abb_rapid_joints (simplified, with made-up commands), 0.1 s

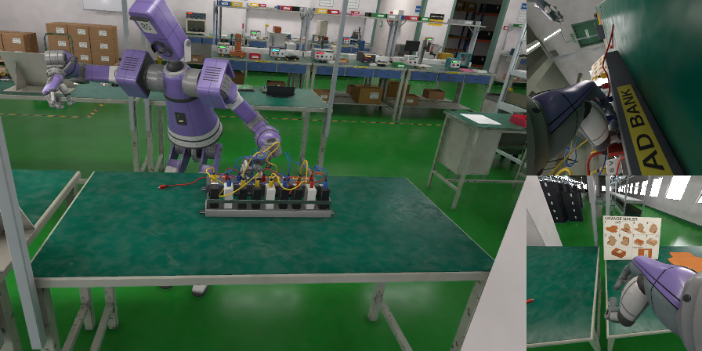R joints -20 81 68 124 100 -65 38, 417 -300 264, -1 49 -87, 100 -2 -1, 9, tips 18 30 106, 18 64 108, 7 43 74, -10 40 66. L joints -22 20 47 119 117 -44 -149, 321 429 51, 87 32 -38, -39 91 -12, 1, tips 17 -34 106, 18 -57 109, 6 -44 67, -10 -42 60. Torso joints 410. Base. Camera 1675 766 692, -89 -19 -40, -24 97 7
T_ROB_R: MoveAbsJ [-20.2,80.9,68.1,124.2,100.1,-64.7,38.2], v10, fine, tool0;
T_ROB_R: g_MoveTo 8.9;
T_ROB_R: Set_thumb [18.0,29.8,106.3];
T_ROB_R: Set_index [17.7,64.0,107.9];
T_ROB_R: Set_middle [6.7,43.3,73.6];
T_ROB_R: Set_ring [-10.0,40.3,66.1];
T_ROB_L: MoveAbsJ [-21.6,20.1,47.0,118.6,117.4,-44.4,-148.5], v10, fine, tool0;
T_ROB_L: g_MoveTo 1.1;
T_ROB_L: Set_thumb [16.8,-34.0,106.4];
T_ROB_L: Set_index [18.3,-56.6,109.3];
T_ROB_L: Set_middle [6.3,-43.6,67.3];
T_ROB_L: Set_ring [-10.3,-41.9,59.7];
Set_torso [410.1];
Set_base [0.0,0.0,0.0];

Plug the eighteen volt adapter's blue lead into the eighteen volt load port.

T_ROB_R: g_MoveTo 8.8;
T_ROB_R: Set_thumb [18.0,30.0,106.3];
T_ROB_R: Set_index [17.7,63.7,107.8];
T_ROB_R: Set_middle [6.7,43.7,73.2];
T_ROB_R: Set_ring [-10.0,40.5,65.4];
T_ROB_L: g_MoveTo 0.0;
T_ROB_L: Set_thumb [17.8,-35.0,105.4];
T_ROB_L: Set_index [19.4,-55.7,107.3];
T_ROB_L: Set_middle [6.3,-43.6,69.6];
T_ROB_L: Set_ring [-10.3,-40.7,61.9];
Set_base [0.0,0.1,0.0];
